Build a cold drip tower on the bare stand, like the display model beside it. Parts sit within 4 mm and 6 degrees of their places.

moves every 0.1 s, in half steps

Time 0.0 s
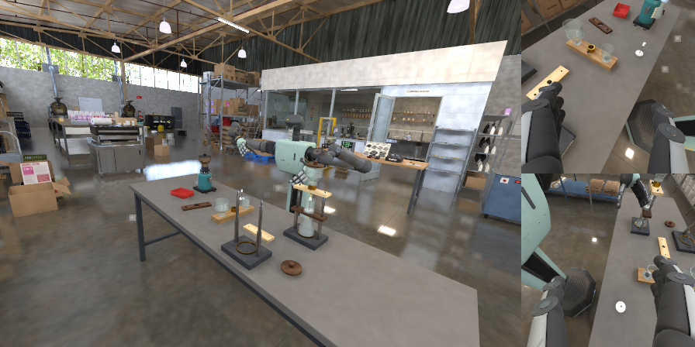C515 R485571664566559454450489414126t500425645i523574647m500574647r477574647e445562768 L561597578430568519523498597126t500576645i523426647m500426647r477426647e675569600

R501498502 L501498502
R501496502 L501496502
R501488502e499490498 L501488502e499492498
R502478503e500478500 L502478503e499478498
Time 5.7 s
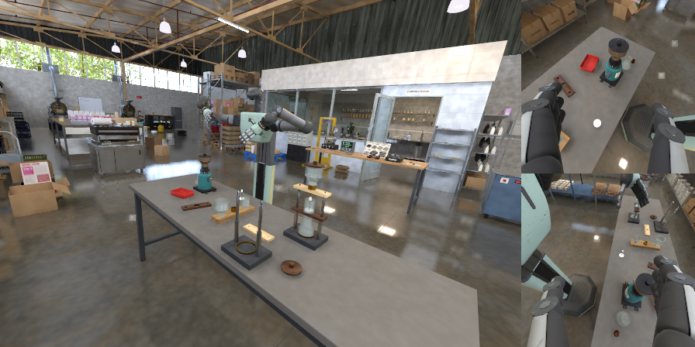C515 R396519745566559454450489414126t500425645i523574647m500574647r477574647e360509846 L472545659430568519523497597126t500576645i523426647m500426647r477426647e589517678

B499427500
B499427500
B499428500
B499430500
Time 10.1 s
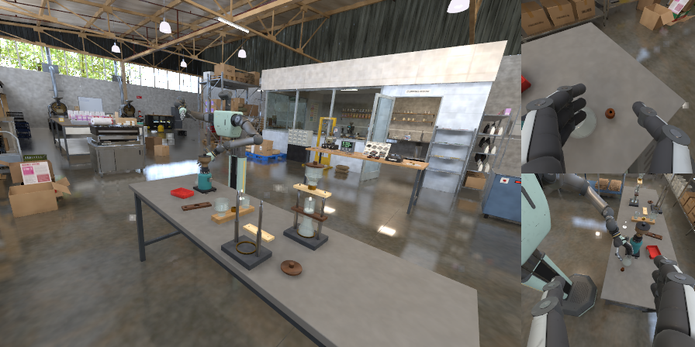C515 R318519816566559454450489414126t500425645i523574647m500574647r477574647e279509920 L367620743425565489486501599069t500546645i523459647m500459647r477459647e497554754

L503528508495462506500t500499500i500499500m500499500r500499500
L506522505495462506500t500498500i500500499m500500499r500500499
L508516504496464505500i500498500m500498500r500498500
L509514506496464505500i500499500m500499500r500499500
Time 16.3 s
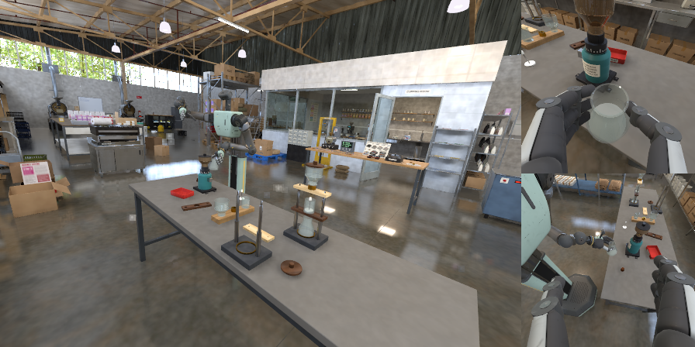C515 R318519817566559454450489414126t500425645i523574647m500574647r477574647e279509919 L397612757473550417405499530043t500532645i523473646m500471646r477467647e481594843

L558500559
L544498542
L529498528
L515500514499500498500
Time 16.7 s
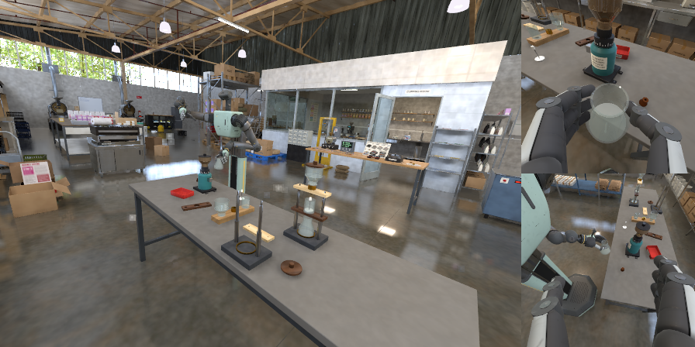C515 R318519817566559454450489414126t500425645i523574647m500574647r477574647e279509919 L405612766474550418405499530043t500532645i523473646m500471646r477467647e493586848

hold
hold
hold
hold
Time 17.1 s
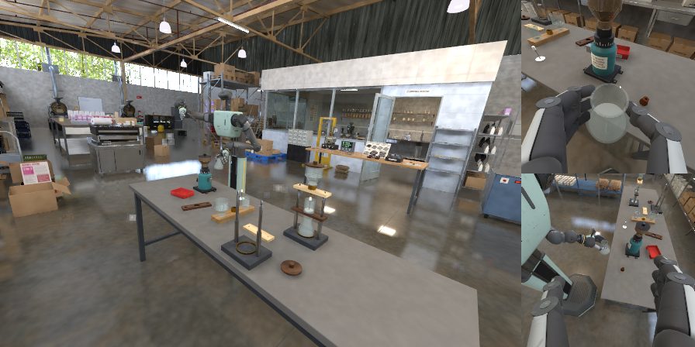C515 R318519817566559454450489414126t500425645i523574647m500574647r477574647e279509919 L405612766474550417405500530043t500532645i523473646m500471646r477467647e494586849

hold
hold
L504500499
hold
hold
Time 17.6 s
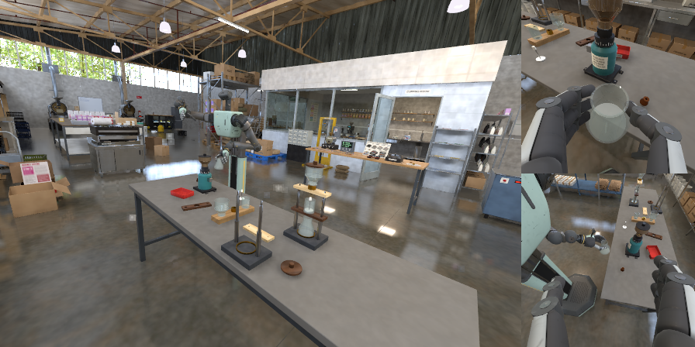C515 R318519817566559454450489414126t500425645i523574647m500574647r477574647e279509919 L406612766474550417405500530043t500532645i523473646m500471646r477467647e494585848

hold
B500501500
B501505500
B503511500
B505516500
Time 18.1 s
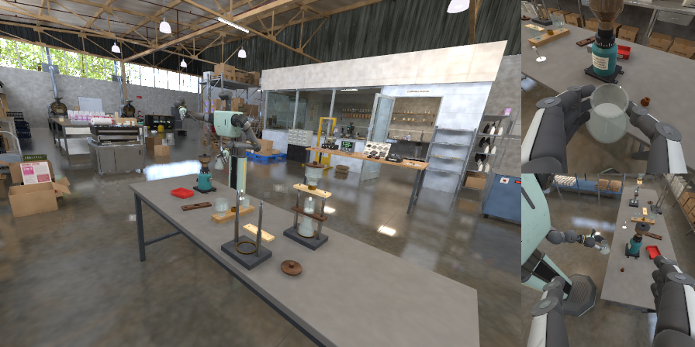C515 R319519816566559454450489414126t500425645i523574647m500574647r477574647e280509917 L407612765474550417405500530043t500532645i523473646m500471646r477467647e495585846

B506521500
B508527500
B509532500
B511536500
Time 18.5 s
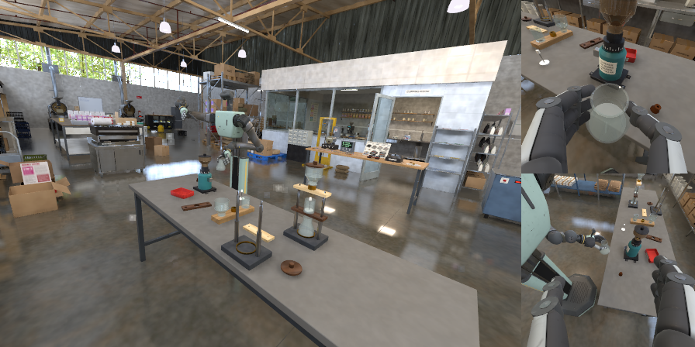C515 R325519805566559454450489414126t500425645i523574647m500574647r477574647e286509907 L413612754474550417405500530043t500532645i523473646m500471646r477467647e502585836

B512540501
B513545501
B514549500
B515553500
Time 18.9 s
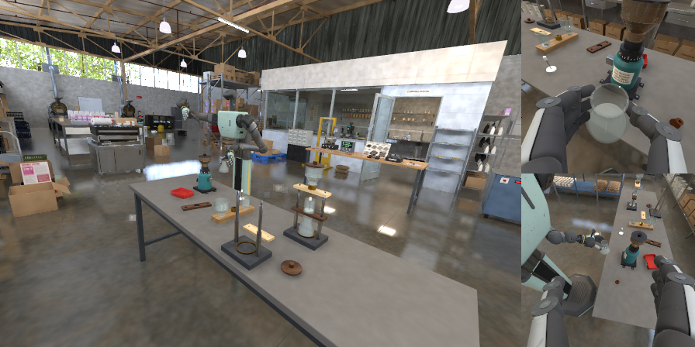C515 R336519788566559454450489414126t500425645i523574647m500574647r477574647e297509890 L424612737474550417405500530043t500532645i523473646m500471646r477467647e512585820

B516556500
B517560500
B518563500
B518564501
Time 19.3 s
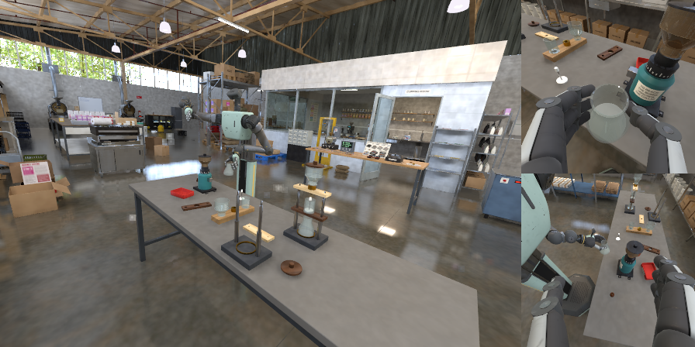C515 R351519765566559454450489414126t500425645i523574647m500574647r477574647e312509868 L439612715474550417405500530043t500532645i523473646m500471646r477467647e527585797

B519566501
B519568500
B520570500
B520571501
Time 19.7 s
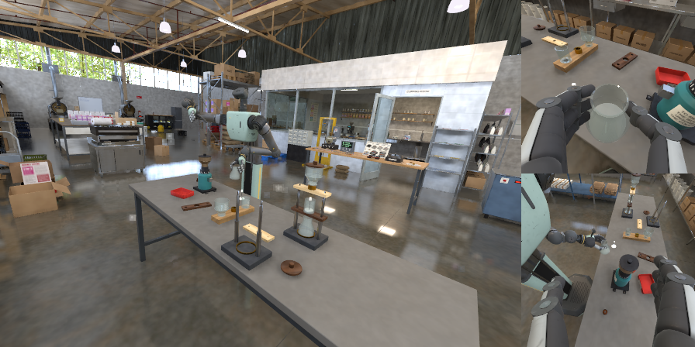C515 R368519739566559454450489414126t500425645i523574647m500574647r477574647e328509842 L455612689474550417405500530043t500532645i523473646m500471646r477467647e544585771

B521571501
B520570500
B520570500
B520569500
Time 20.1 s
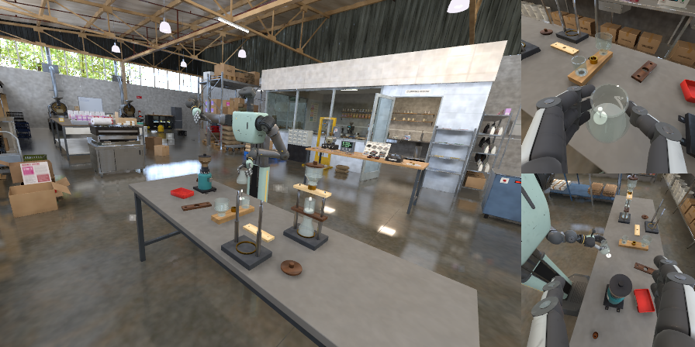C515 R386519711566559454450489414126t500425645i523574647m500574647r477574647e346509814 L473612661474550417405500530043t500532645i523473646m500471646r477467647e561585744

L502498503 B520568500
B519567500
B518565501
B518562501
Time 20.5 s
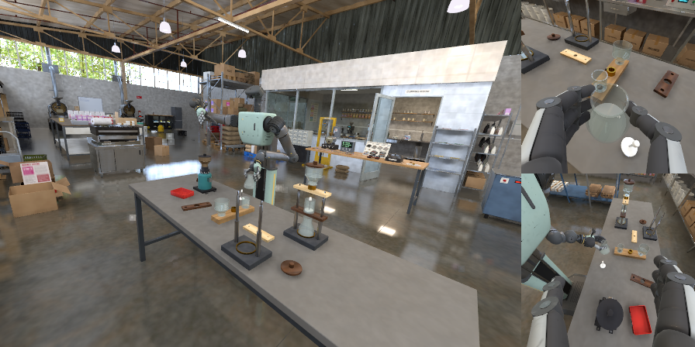C515 R400519689566559454450489414126t500425645i523574647m500574647r477574647e363509789 L488612639474550417405500530043t500532645i523473646m500471646r477467647e578585719

B517560500
B516556500
B515552500
B514549501
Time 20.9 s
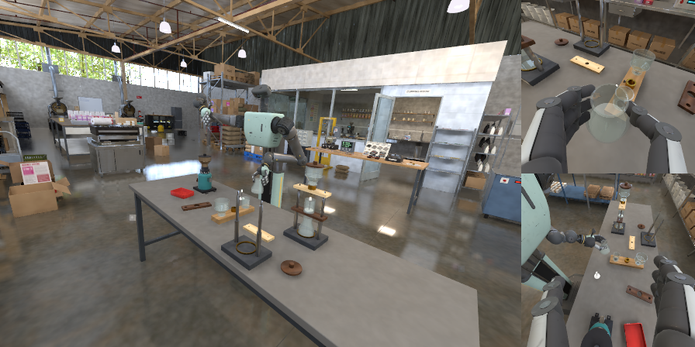C515 R415519666566559454450489414126t500425645i523574647m500574647r477574647e377509767 L503612616474550417404500530043t500532645i523473646m500471646r477467647e592585697

B513545500
B512541500
B511536500
B509531501
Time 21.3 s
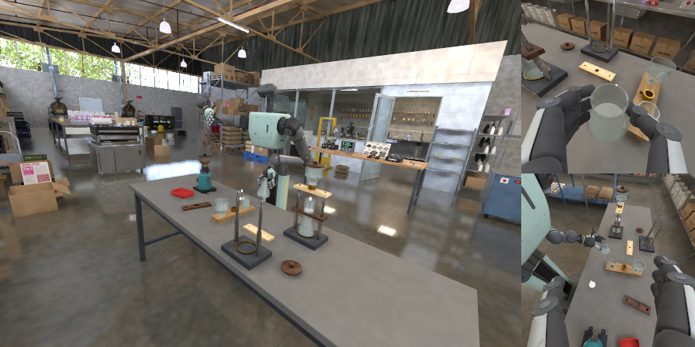C515 R427519648566559454450489414126t500425645i523574647m500574647r477574647e387509751 L515612598474550417404500530043t500532645i523473646m500471646r477467647e602585681

B507526500
B506521500
B504516500
B503510500
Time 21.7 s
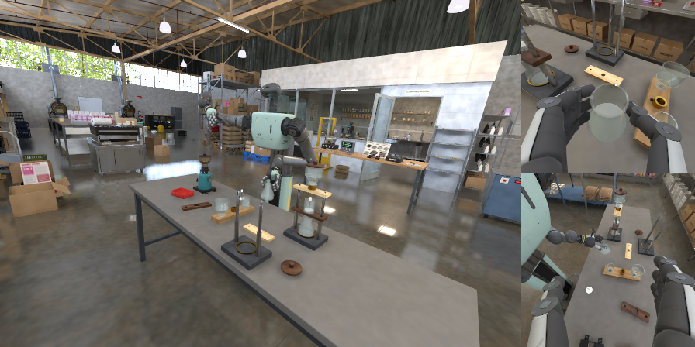C515 R432519639566559454450489414126t500425645i523574647m500574647r477574647e392509742 L520612589474550417404500530043t500532645i523473646m500471646r477467647e608585673

hold
hold
hold
hold
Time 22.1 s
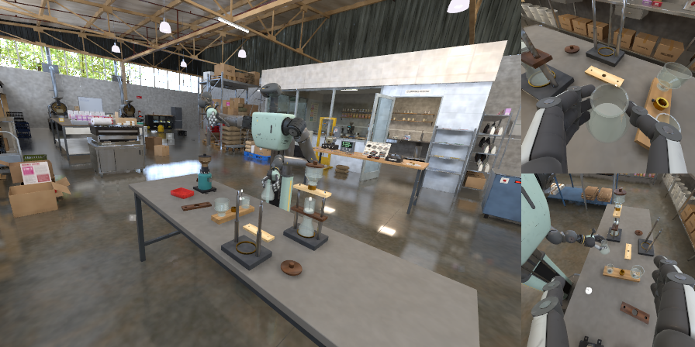C515 R432519639566559454450489414126t500425645i523574647m500574647r477574647e393509741 L520612589474550417404500530043t500532645i523473646m500471646r477467647e608585672

hold
hold
L501510487
L494524475
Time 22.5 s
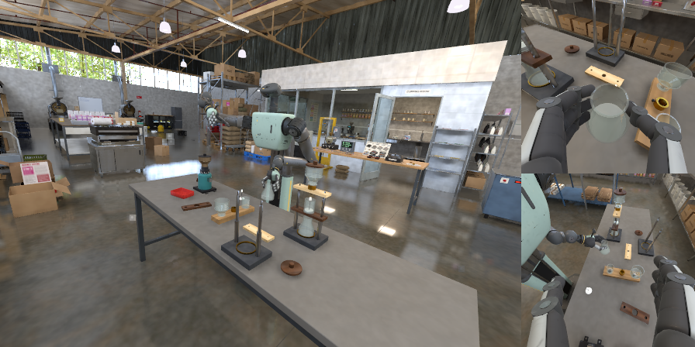C515 R433519639566559454450489414126t500425645i523574647m500574647r477574647e393509741 L520613588474550417404500529043t500532645i523473646m500471646r477467647e608586671

L488540452
L482546432
L477542414500502500500
L472528405500504500500
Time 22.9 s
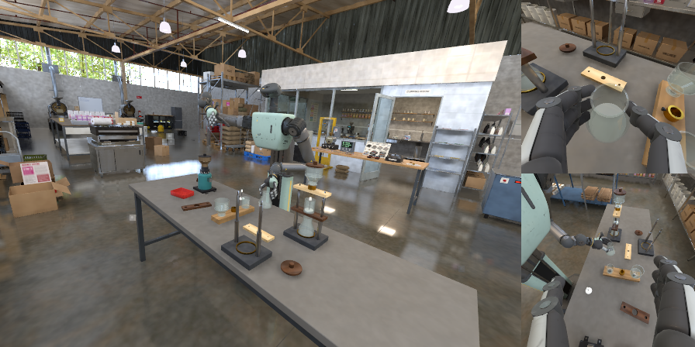C515 R432519639566559454450489414126t500425645i523574647m500574647r477574647e393509741 L516623574474550417405500530043t500532645i523473646m500471646r477467647e605592659

L470502401500504500500e475526415
L468476405501506502500
L469452410503506500500
L470436416502506499500
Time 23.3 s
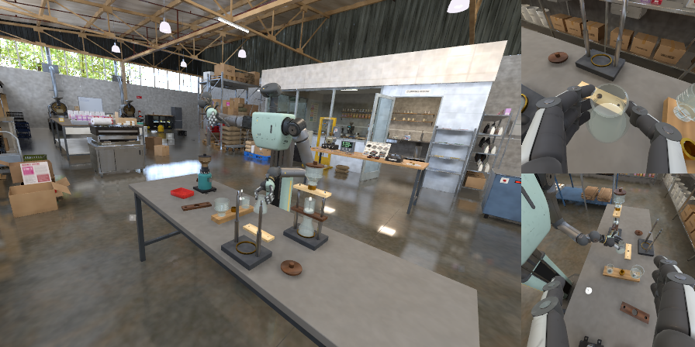C515 R433519639566559454450489414126t500425645i523574647m500574647r477574647e393509742 L509619553471551419406500533043t500532645i523473646m500471646r477467647e599597641

L469428424500506500500
L470424426500508500500e465506422
L472420425500508500500e467500418
L473422426500506500500e463498426
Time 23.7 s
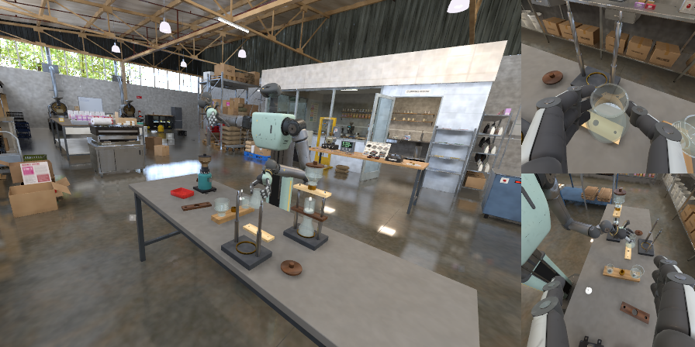C515 R432519639566559454450489414126t500425645i523574647m500574647r477574647e393509742 L503605538468551420407501538043t500532645i523473646m500471646r477467647e591599625

L471422427500506500500e452498441
L471426427500508500500e432506462
L479434422500508500500e403514490
L490452416502508499500e381516507
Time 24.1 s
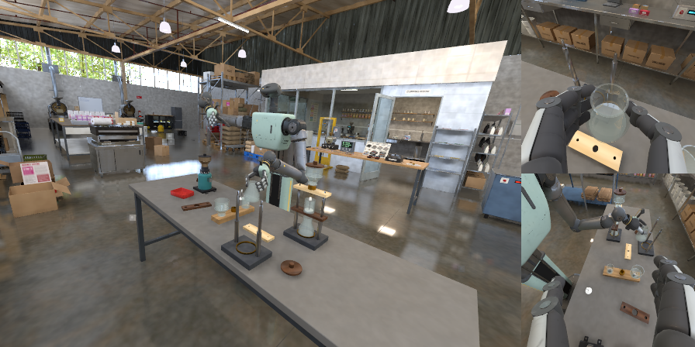C515 R433519639566559454450489414126t500425645i523574647m500574647r477574647e393510742 L496588518464552422410502543043t500532645i523473646m500471646r477467647e577600616

L509488415502508499500e377510520
L527526420499508498500e397502520
L540556428500508500500e432498511
L542574434500508500500e468496496
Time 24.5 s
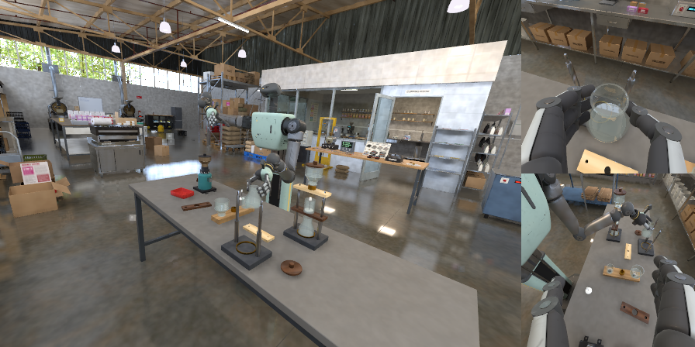C515 R432519639566559454450489414126t500425645i523574647m500574647r477574647e393509742 L500591500460553425412502548043t500532645i523473646m500471646r477467647e555600619

L531586439500506500500
L514590444500504500500
L493592449
L478592454
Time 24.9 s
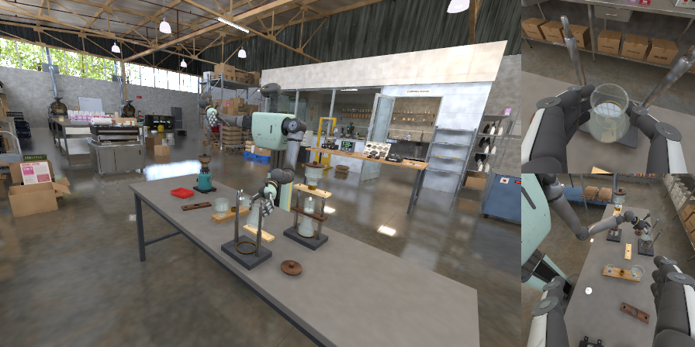C515 R433519639566559454450489414126t500425645i523574647m500574647r477574647e393509742 L502611488457553427414502551043t500532645i523473646m500471646r477467647e554599614

L471588462
L470580467499500498500
L478560476
L487536485
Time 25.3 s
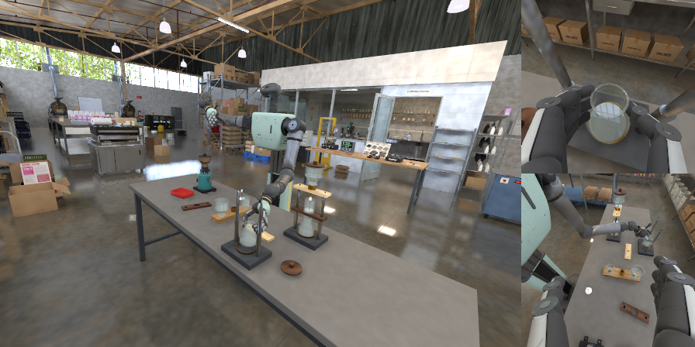C515 R432519639566559454450489414126t500425645i523574647m500574647r477574647e393509742 L496628480457553427414502551043t500532645i523473646m500471646r477467647e552597608

L495516493
hold
hold
hold
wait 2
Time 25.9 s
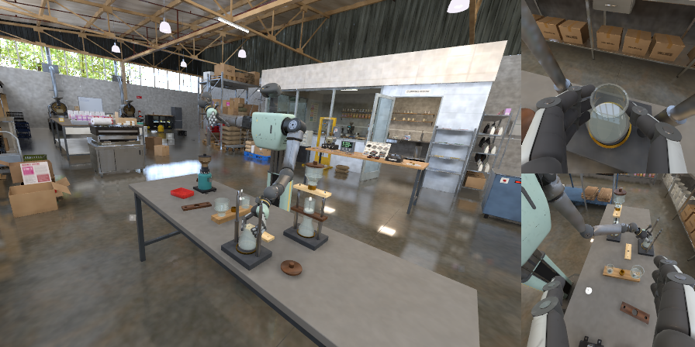C515 R433519639566559454450489414126t500425645i523574647m500574647r477574647e393509742 L495631479458553427414503551043t500532645i523473646m500471646r477467647e551596607

L501498502
L498498501
hold
L501496502
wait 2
